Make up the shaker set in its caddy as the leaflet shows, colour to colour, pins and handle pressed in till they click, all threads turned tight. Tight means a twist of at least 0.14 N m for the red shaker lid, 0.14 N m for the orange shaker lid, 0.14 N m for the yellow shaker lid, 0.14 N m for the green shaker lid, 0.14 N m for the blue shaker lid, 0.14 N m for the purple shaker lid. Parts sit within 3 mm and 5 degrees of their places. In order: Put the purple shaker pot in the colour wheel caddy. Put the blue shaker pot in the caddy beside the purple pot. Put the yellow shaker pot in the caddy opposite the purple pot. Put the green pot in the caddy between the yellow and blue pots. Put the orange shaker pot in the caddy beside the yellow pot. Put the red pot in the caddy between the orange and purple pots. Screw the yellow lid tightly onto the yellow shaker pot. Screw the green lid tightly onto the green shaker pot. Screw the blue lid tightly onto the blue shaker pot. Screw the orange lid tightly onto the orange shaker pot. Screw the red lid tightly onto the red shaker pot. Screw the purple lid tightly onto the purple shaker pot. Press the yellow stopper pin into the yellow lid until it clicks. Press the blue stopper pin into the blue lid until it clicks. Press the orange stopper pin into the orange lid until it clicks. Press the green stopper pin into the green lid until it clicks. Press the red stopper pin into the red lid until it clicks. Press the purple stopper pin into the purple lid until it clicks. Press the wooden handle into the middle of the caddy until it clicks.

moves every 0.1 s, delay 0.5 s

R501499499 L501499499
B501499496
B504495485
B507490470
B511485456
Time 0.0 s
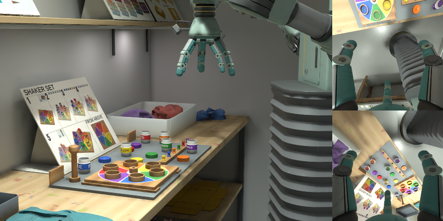C509 R534535702500600500502500400142t500418647i571541647m429541647e591457741 L529529596500600500498500600142t500582647i571459647m429459647e552480531

B514481443
R501500504 B516477432
B517475425
B518473422
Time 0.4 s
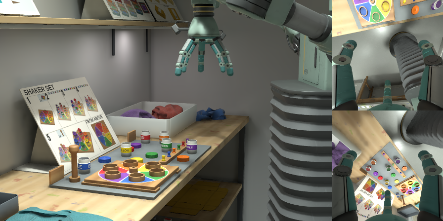C509 R536535705500600500500500400142t500418647i571541647m429541647e592457743 L527528599500600500500500600142t500582647i571459647m429459647e550480533

B519473421
B518474423
B516477429
B514480439
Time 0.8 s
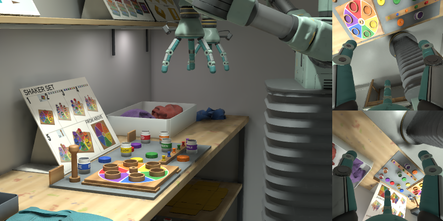C509 R544536730500600500483500401142t500418647i571541647m429541647e605457755 L519529627500600500517500599142t500582647i571459647m429459647e533480554

B512484451
B509488465
B505493480
hold
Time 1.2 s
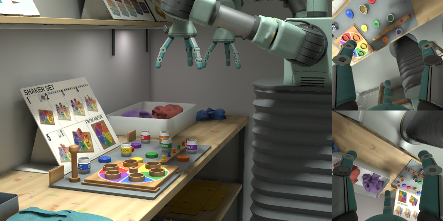C509 R563536759500600500462500407142t500418647i571541647m429541647e628457770 L515529664500600500538500593142t500582647i571459647m429459647e513480590

hold
hold
L501499499
hold
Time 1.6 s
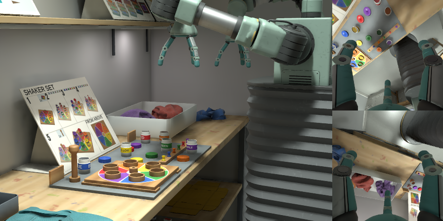C509 R577536774500600500451500413142t500418647i571541647m429541647e644457777 L517529685500600500549500587142t500582647i571459647m429459647e504480615

hold
hold
hold
hold
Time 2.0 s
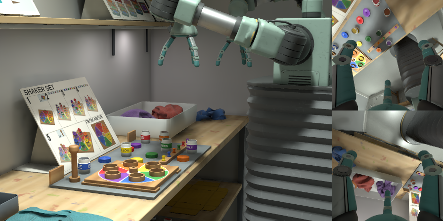C509 R577535773500600500451500413142t500418647i571541647m429541647e645456778 L517528685500600500549500587142t500582647i571459647m429459647e504480617

L502506496500499500500t500496500i496502500m504502500
L504515494500498500500t500488500i489506500m511506500
L507531490500495500500t500488500i490506500m510506500
L510544486500492500500t500490500i491506500m509506500
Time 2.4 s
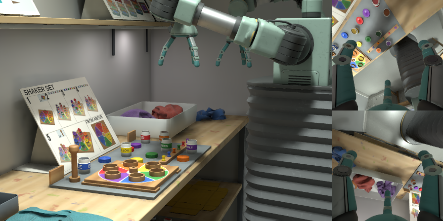C509 R577536774500600500450500413142t500418647i571541647m429541647e645457778 L517529686500600500549500587142t500582647i571459647m429459647e504480617

L512556483500489500500t500494500i491506500m509506500
L513563483500487500500t500495500i490506500m510505500
L512566484501486500500t500495500i490505500m510505500
L510568487500486500500t500494500i490505500m510505500
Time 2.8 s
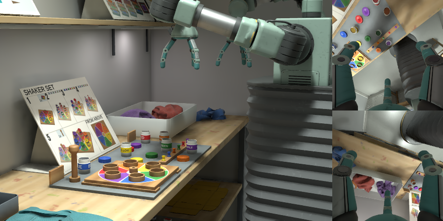C509 R577535774500600500451500413142t500418647i571541647m429541647e645457778 L518532685500600500548500588131t500574647i563463647m437463647e504482617

L508568490500486500500t500492500i490505500m510506500
L506568493500486500500t500492500i490506500m510506500
L505562494500486500500t500491500i490506500m510506500
L503555496501486500500t500492500i490506500m510506500e503545498
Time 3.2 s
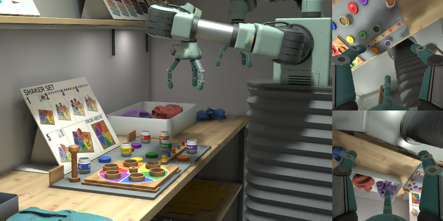C509 R577535774500600500451500413142t500418647i571541647m429541647e645457778 L522551680500600499536501593108t500565647i552470647m448470647e500494614

L502543497501486500500t500492500i490506500m510506500e503536496
L501532498501487500500t500490500i495503500m505503500e504530498
L500520498500490501500t500488500i496502500m504502500
L501512499500493501500t500488500
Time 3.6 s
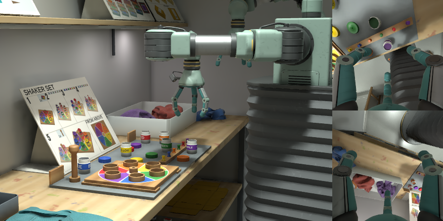C509 R577535774500600500451500413142t500418647i571541647m429541647e645457778 L524575677500600499520500598084t500556647i541476647m459476647e498511612

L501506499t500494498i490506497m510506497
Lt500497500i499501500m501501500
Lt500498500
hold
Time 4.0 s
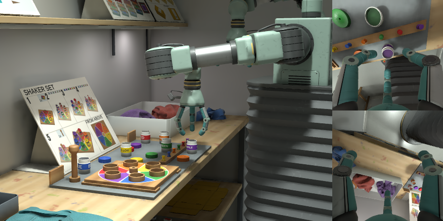C509 R577535774500600500451500413142t500418647i571541647m429541647e645457778 L525590676501600500504500600062t500544647i531482647m469482647e499524611

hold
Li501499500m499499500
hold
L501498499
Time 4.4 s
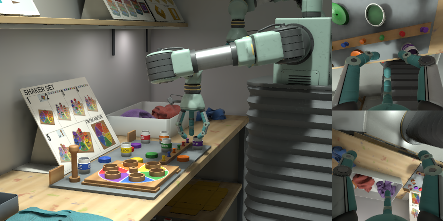C509 R577535774500600500451500413142t500418647i571541647m429541647e645457778 L525592676500600500499500600048t500535646i526485646m474485646e500527611

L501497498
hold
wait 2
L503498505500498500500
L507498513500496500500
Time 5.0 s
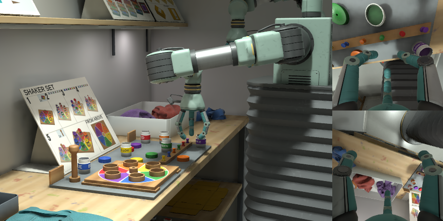C509 R577535774500600500451500413142t500418647i571541647m429541647e645457778 L525592676500600500500500600052t500534647i529483647m471483647e500527611

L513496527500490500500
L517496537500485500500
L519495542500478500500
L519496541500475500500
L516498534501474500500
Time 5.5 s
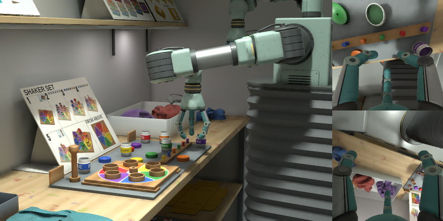C509 R577535774500600500451500413142t500418647i571541647m429541647e645457778 L525592676500600500499500600052t500534647i529483647m471483647e500527611

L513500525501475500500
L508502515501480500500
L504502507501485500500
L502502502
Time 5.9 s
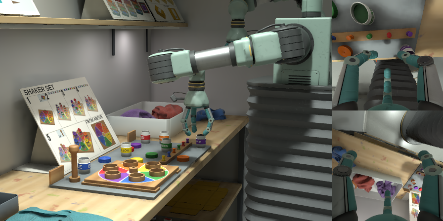C509 R577535774500600500451500413142t500418647i571541647m429541647e645457778 L530591687500600499484501599052t500534647i529483647m471483647e501529624

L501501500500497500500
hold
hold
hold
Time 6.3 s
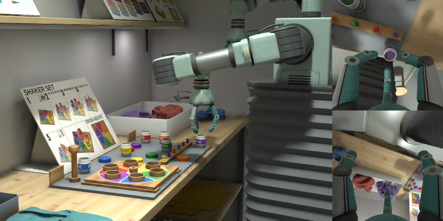C509 R577535774500600500450500413142t500418647i571541647m429541647e645457778 L534591698500600500456500590052t500534647i529483647m471483647e504532634

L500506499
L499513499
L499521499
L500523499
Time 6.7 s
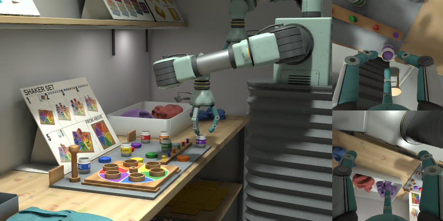C509 R577535774500600500451500413142t500418647i571541647m429541647e645456778 L535592699500600500449500586052t500534647i529483647m471483647e505533635

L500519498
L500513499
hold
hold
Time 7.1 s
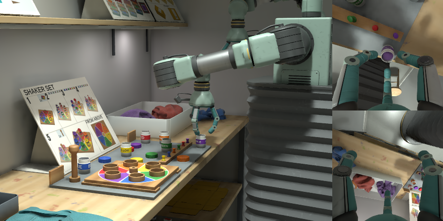C509 R577535774500600500450500413142t500418647i571541647m429541647e645457778 L535594699500600500450500586052t500534647i529483647m471483647e505534635

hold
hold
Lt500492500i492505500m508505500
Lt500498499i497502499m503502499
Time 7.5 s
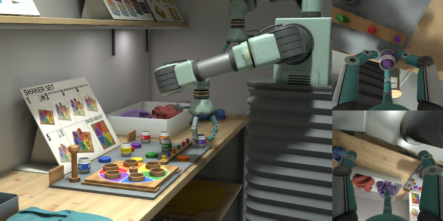C509 R577535774500600500451500413142t500418647i571541647m429541647e645457778 L534601699500600500450500586052t500534647i529483647m471483647e506539635

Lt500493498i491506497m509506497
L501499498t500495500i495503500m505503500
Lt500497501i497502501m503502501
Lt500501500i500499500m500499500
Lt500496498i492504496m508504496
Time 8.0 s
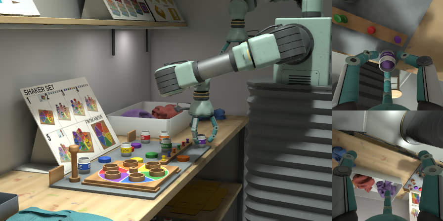C509 R577535774500600500451500413142t500418647i571541647m429541647e645457778 L534601699500600500450500586044t500530647i526485647m474485647e506539634

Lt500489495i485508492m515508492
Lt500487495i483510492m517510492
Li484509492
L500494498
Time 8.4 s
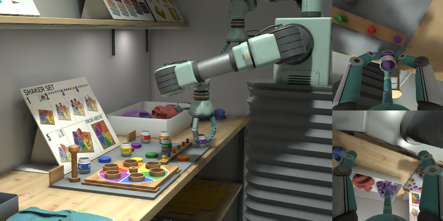C509 R577535774500600500451500413142t500418647i571541647m429541647e645457778 L534601699500600500450500586036t500527647i522488647m478487647e506539634

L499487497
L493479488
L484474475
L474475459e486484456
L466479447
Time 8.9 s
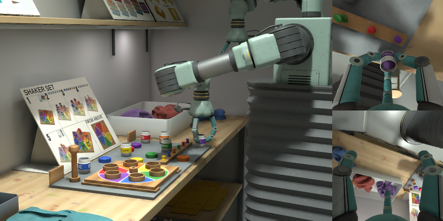C509 R577535774500600500451500413142t500418647i571541647m429541647e645457778 L534602699500600500450500586033t500526645i520489645m479489645e506539634

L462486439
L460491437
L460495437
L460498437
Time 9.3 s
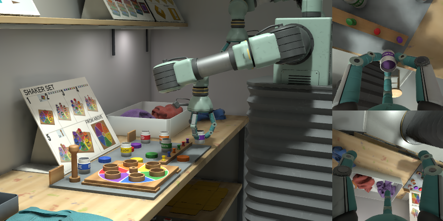C509 R577536774500600500451500413142t500418647i571541647m429541647e645457778 L532596696500600500450500586033t500526645i520489645m479489645e504536631

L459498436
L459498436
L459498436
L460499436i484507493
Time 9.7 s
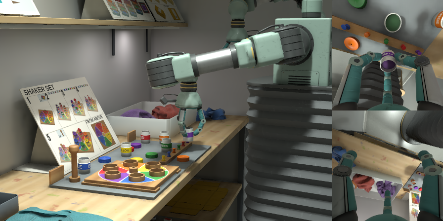C509 R577535773500600500451500413142t500418647i571541647m429541647e645457778 L520591677500600500450500586032t500526645i520489645m479489645e500530609

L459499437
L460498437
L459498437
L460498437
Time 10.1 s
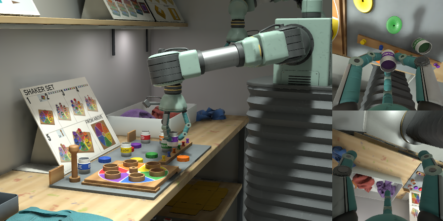C509 R577535774500600500450500413142t500418647i571541647m429541647e645457778 L506590655500600500450500586032t500526645i520489645m479489645e503526585

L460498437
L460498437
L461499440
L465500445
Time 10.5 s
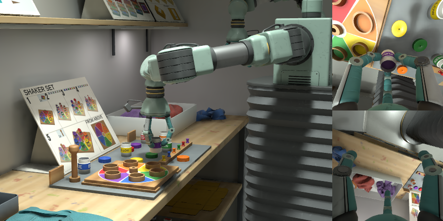C509 R577535773500600500451500413142t500418647i571541647m429541647e645457778 L491590634501600500450500586032t500525645i520489645m479489645e510522566

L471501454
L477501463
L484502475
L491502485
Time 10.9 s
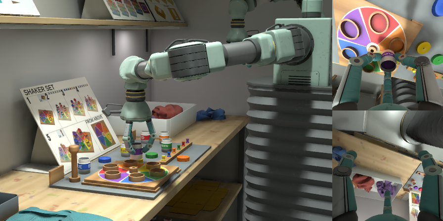C509 R577535773500600500451500413142t500418647i571541647m429541647e645457778 L477590612501600500450500586032t500525645i520489645m479489645e517519555

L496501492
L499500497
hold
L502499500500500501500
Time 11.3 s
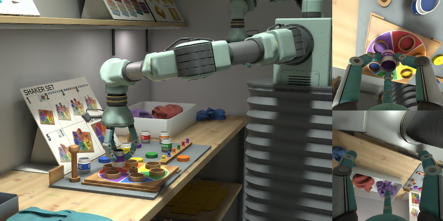C509 R577535773500600500451500413142t500418647i571541647m429541647e645457778 L466591595501600500450500586032t500525645i520488645m479489645e520518551

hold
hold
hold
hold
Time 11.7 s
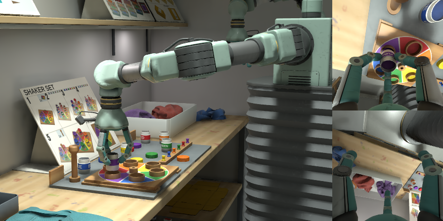C509 R577535773500600500451500413142t500418647i571541647m429541647e645457778 L463592590500600500450500586032t500525645i520488645m479489645e520518551

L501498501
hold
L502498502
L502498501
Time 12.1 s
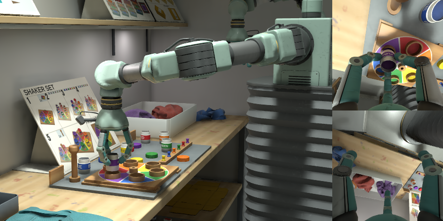C509 R577535773500600500451500413142t500418647i571541647m429541647e645457778 L463592590500600500450500586032t500525645i520488645m479489645e521519551

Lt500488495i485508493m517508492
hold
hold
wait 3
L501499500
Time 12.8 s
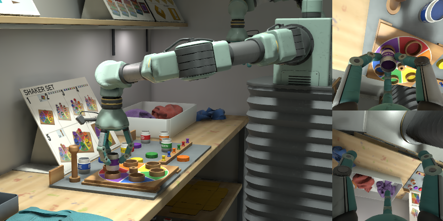C509 R577535773500600500451500413142t500418647i571541647m429541647e645457778 L463592591500600500450500586032t500525645i520489645m479488645e520519551

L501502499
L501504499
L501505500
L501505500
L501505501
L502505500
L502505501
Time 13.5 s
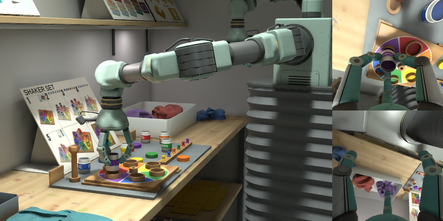C509 R577535773500600500451500413142t500418647i571541647m429541647e645457778 L463592591500600500450500586032t500525645i520489645m480488645e520519551

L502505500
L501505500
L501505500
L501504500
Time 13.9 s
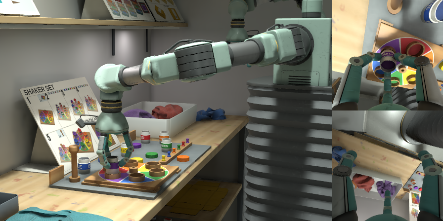C509 R577535773500600500451500413142t500418647i571541647m429541647e645457778 L463595590500600500450500586032t500525645i520489645m480488645e520519551

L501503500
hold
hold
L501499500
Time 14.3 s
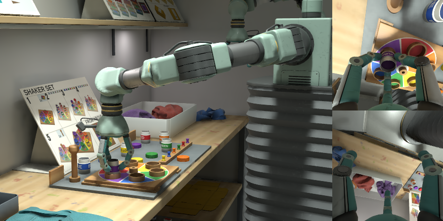C509 R577535773500600500451500413142t500418647i571541647m429541647e645457778 L463597591500600500450500586032t500525645i520489645m480488645e520520552

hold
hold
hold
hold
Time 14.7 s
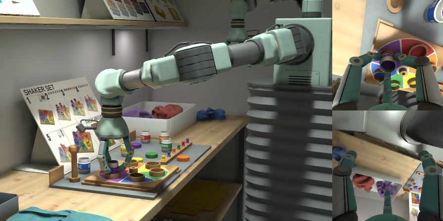C509 R577535773500600500451500413142t500418647i571541647m429541647e645457778 L463598591500600500450499586032t500525645i521489645m480488645e520521552

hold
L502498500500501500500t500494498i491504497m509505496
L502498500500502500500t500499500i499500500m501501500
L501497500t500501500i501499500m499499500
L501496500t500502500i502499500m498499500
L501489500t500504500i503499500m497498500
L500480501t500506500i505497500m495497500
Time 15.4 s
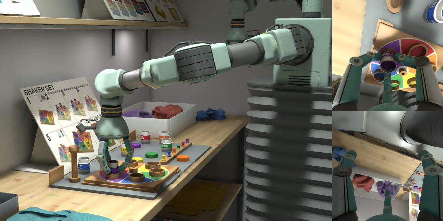C509 R577535773500600500451500413142t500418647i571541647m429541647e645457778 L463598591500600500450500586032t500525645i521489645m480488645e520521552

L495468506i505497500m494497500
L489461513500501500500t500503501i504497501m495498501
L478462524500502500500i503498501
L468468533500503500500t500501501
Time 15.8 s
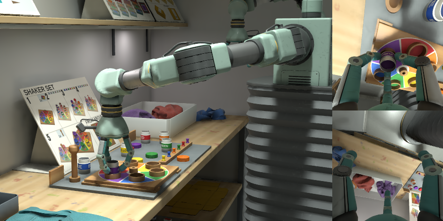C509 R577535773500600500450500413142t500418647i571541647m429541647e645457778 L463597591500600500451500587037t500527645i523487646m478487646e520520552

L461475540500503500500
L459480541499503500500
L464488537499503500500
L470497531500504500500
